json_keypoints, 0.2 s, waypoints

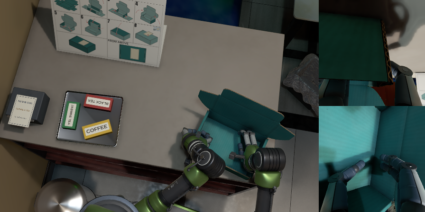R 499 -62 34, 61 33 -72, 72 13 68, 34, tips 0 -25 145, 12 26 146, -12 26 147. L 472 96 25, 52 -6 -85, 13 99 1, 15, tips 0 18 144, 12 -15 144, -12 -13 144. Base. Camera 134 137 1365, 28 9 -96, 33 -94 0
{"right": {"points": [425.3, -102.1, 119.5, 479.4, -65.8, 15.2, 518.5, -58.7, 52.0], "thumb": [0.0, -25.1, 144.9], "index": [11.5, 25.9, 146.4], "middle": [-11.5, 26.4, 146.6]}, "left": {"points": [409.1, 102.4, 126.7, 473.9, 112.9, 24.7, 469.6, 78.2, 24.4], "thumb": [0.0, 18.2, 144.0], "index": [11.5, -14.8, 144.2], "middle": [-11.5, -13.1, 143.7]}, "base": [0.0, 0.0, 0.000]}

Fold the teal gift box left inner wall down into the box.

{"right": {"points": [425.0, -102.4, 110.0, 462.9, -69.0, -8.6, 531.9, -56.8, 54.2], "thumb": [0.0, -59.0, 145.9], "index": [11.5, 26.5, 146.2], "middle": [-11.5, 34.5, 147.8]}, "left": {"points": [409.3, 104.5, 127.3, 475.0, 121.8, 25.2, 468.7, 71.2, 25.3], "thumb": [0.0, 25.7, 144.9], "index": [11.5, -21.7, 145.9], "middle": [-11.5, -22.2, 145.7]}, "base": [0.0, 0.2, 0.001]}
